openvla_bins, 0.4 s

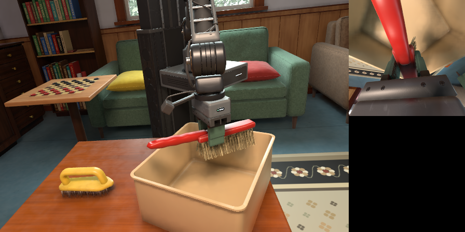R 92 49 608, 10 91 39, -36 -34 87, 36. Camera 477, -10 -91 -39

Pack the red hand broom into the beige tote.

134 181 151 128 128 128 1
